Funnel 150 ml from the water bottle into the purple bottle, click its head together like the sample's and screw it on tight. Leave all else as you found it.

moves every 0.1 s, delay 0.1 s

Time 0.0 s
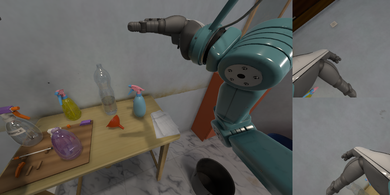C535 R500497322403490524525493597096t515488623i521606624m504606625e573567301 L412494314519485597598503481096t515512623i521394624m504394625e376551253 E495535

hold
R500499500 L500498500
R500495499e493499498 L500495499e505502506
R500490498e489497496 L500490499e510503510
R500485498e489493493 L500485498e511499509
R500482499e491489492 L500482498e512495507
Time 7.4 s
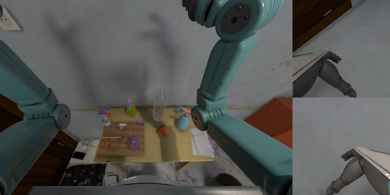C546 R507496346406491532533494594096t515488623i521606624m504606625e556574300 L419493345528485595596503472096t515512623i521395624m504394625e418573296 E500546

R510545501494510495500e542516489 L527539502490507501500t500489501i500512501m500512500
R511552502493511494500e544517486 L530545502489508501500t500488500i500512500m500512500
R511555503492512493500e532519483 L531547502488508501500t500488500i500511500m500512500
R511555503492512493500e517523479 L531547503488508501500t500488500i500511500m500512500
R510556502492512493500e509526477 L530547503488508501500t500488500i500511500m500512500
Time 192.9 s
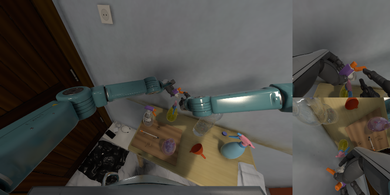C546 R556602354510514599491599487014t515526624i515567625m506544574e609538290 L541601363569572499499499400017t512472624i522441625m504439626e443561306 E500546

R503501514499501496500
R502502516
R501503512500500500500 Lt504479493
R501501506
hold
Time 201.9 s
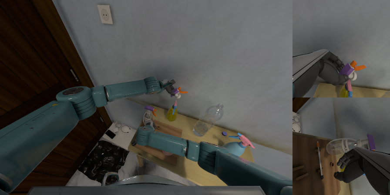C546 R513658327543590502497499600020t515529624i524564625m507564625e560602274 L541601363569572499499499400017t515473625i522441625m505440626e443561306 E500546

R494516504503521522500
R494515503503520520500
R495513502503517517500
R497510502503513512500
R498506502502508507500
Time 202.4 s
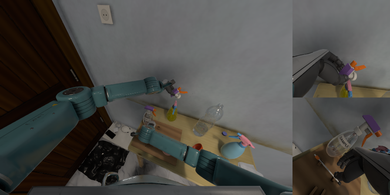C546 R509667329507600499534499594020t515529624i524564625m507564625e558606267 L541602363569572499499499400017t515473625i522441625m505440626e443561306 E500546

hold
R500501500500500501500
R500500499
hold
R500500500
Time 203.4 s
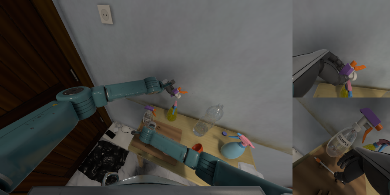C546 R508668330500600500540500591020t515529624i524564625m507564625e558607266 L541602363569572499499499400017t515473625i522441625m505440626e443561306 E500546

R499521499
R499519499500499500500
R499512499
R499504500
Lt502478493i498512495
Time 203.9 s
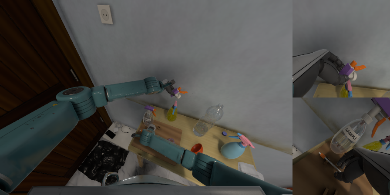C546 R507677329500600500539500592020t515529624i524564625m507564625e555607265 L541602363569572499499499400017t515473625i522441625m505440626e443561306 E500546

hold
hold
hold
Rt500502500i500498500m500498500
Rt500504500i500496500m500496500
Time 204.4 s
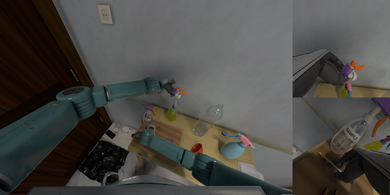C546 R507677330500600500539500592020t515529624i524564625m507564625e555607265 L541602363569572499499499400017t514472625i520440625m505440626e443561306 E500546

Rt500504500i500496500m500495500
Rt500504500i500496500m500495500
Rt500503500i500496500m500495500
Rt500503500i500495500m500495500
Rt500503500i500495500m500495500
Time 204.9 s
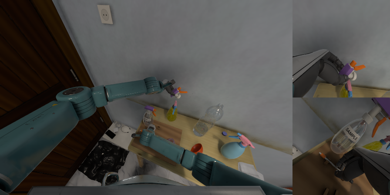C546 R507677330500600500540500592009t515534624i524559625m507557625e555607265 L541602363569572499499499400017t514472625i520440625m505440626e443561306 E500546

Rt500504500i500495500m500495500
Ri500495500m499500500
Rt500501499i500499499m499499499
Rt500504498i499498498m499497498
Rt501508497i499497498m500494497
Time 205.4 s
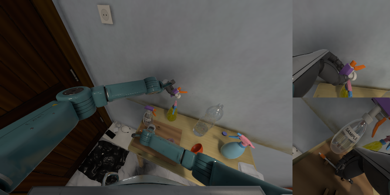C546 R507677330500600500540500592003t515537624i524554626m506554626e555607265 L541602363569572499499499400017t514472625i520440625m505440626e443561306 E500546

R500498500t501510497i499496498 L499500499
R501486499i499496499e508499503 L491500493t501478493
R503472497501501500500t500508498e515500501 L482500486e476500500
R508462490505502500500e524503493 L475500479
R515459482508503500500e529505486 L471500476
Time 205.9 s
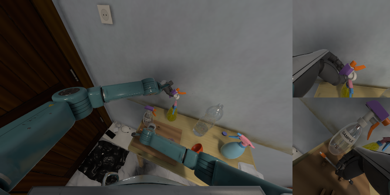C546 R508671329500600501540499592000t516538624i524554625m507553625e558607266 L538602360569572499500499400017t513472624i520440625m505440626e437561306 E500546

R520456485507503500500e530502490 L474500477
R521454494 L481499483
R521453506497499500500 L490500491
R519454513494498499500
R516460515493498499500
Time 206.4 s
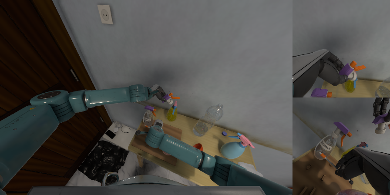C545 R517648325499600508542493590000t515538624i523554625m507553625e571607264 L527601351569572499500499400017t513472624i520440625m505440626e423563304 E500546

R512469511494498499500
R507482506 L499500500
hold
R500499501500500500500
hold
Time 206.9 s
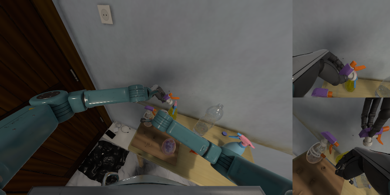C546 R522635329500600500540500592000t515538624i523554625m507553625e574603269 L526602351569572499499499400017t513472624i520440625m505440626e423563304 E500546

hold
hold
B499499499
B498497498
B498496496
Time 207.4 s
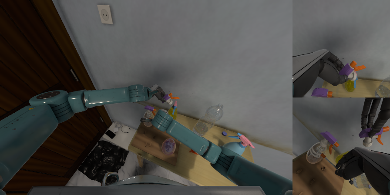C546 R522634329500600500540500592000t515538624i523554625m507553625e574603269 L526602351569572499499499400017t513472624i520440625m505440626e423563304 E500546

B497495495
B496494495
B495494495
B495493494
B495492493
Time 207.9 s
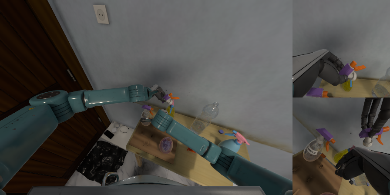C546 R522636327500600500538500592000t515538624i523554625m507553625e574605267 L525603348569572500501499400017t513472624i520440625m505439626e423564300 E500546

B495492492
B495492492
B494492492
B494492493
B494492493
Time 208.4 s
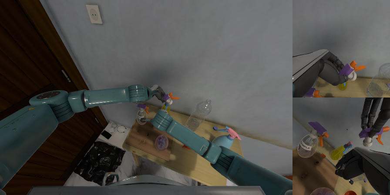C546 R523639329500600500538500592000t515538624i523554625m507553625e575607269 L527606350569572500501499400017t513472624i520440625m505440626e424567302 E500546

B495492493
B496493494
Lt503478493i500512496 B496494495
B496495495
B497496496
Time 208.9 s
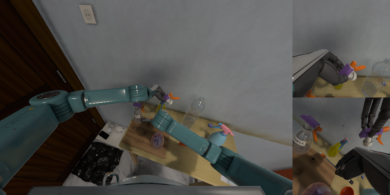C546 R521634326500600500541500591000t515538624i523554625m507553625e572603265 L525601347569572498498499400017t513472624i521440625m505439626e422563301 E500546

B498497497
hold
B500499499
hold
B499498499
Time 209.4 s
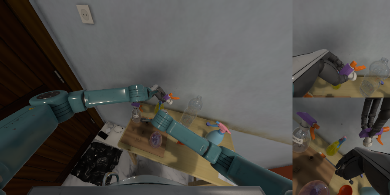C546 R522636327500600500538500592000t515538624i523554625m507553625e574604268 L526603348569572500501499400017t513472624i521440625m505439626e423564299 E500546

B498497497
Rt500509497m499496499 B497495496
B496494495
B495494495
B495493494
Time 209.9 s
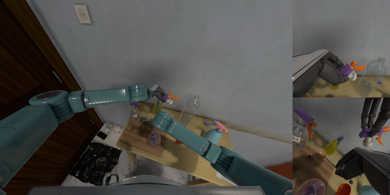C546 R521636327500600500540500592000t515538624i523554625m506553626e572605267 L525603348569572499500499400017t513472624i521440625m505439626e422564301 E500546

B495493493
B495492492
B495492492
B494491493
B494491493
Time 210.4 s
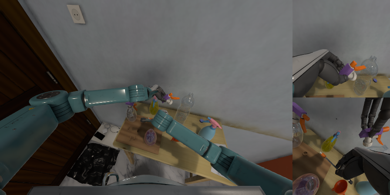C546 R522636328500600500540500592000t515538624i523554625m506553626e573605267 L526603349569572499499499400017t513472624i521440625m505439626e423565303 E500546

Lt504479493m499508497 B494492492
B495493493
B495493494
B496493494
B496494494
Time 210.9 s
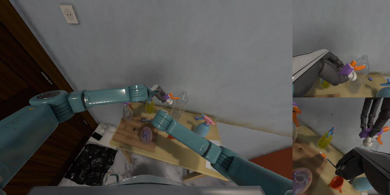C547 R522637325500600500540500592000t515538624i523554625m506553626e574605265 L526604346569572499499499400017t514472624i521440625m503440626e423565300 E500546

B497496496
B498497497
B499497498
hold
B499499499
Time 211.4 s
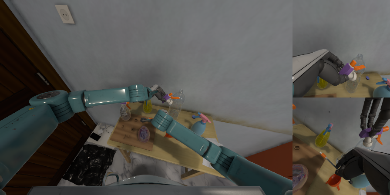C546 R522637326500600500539500592000t515538624i523554625m506553626e573606266 L526604347569572499500499400017t514472624i521440625m503440626e423566300 E500546

Lt502479493 B498498498
B497496496
B496495495
B495493494
B495492493
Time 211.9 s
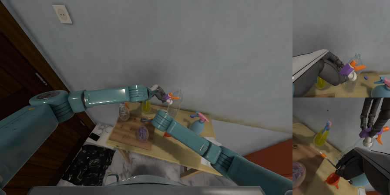C546 R522637326500600500540500592000t515538624i523554625m506553626e574606266 L526604347569572499500499400017t514472624i521440625m503440626e423566300 E500546

Rm500495497 B495492493
Lt501479493 B496493494
B496494495
B497496496
hold
